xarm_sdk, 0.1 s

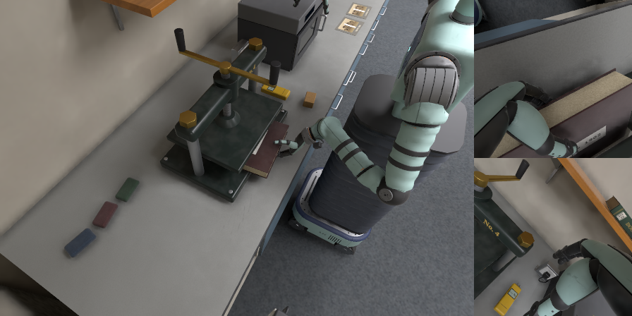R 399 80 459, 0 0 -100, 100 0 0, 81, tips 13 -10 103, 18 89 104, 3 90 105. L 351 340 65, 85 53 1, -1 0 100, 57, tips 13 -5 105, 18 -74 106, 3 -74 105. Camera 173 946 894, 28 -49 -82, -87 -49 0
right.set_servo_cartesian([399.0, 79.8, 458.8, 180.0, 0.1, 90.0])
right.set_gripper_position(850)
right.move_thumb(12.6, -10.3, 103.3)
right.move_index(17.8, 89.0, 104.3)
right.move_middle(3.4, 89.6, 105.3)
left.set_servo_cartesian([350.8, 340.2, 64.5, 89.4, 0.1, 121.7])
left.set_gripper_position(600)
left.move_thumb(12.6, -4.9, 104.6)
left.move_index(17.5, -74.4, 105.6)
left.move_middle(3.2, -74.4, 105.4)

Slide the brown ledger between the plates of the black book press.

right.set_servo_cartesian([398.0, 79.7, 459.2, 179.9, 0.0, 90.0])
left.set_servo_cartesian([327.3, 334.1, 67.7, 88.6, -2.4, 120.9])
left.set_gripper_position(642)
left.move_thumb(12.6, -1.9, 104.6)
left.move_index(17.5, -76.0, 105.5)
left.move_middle(3.2, -76.0, 105.4)
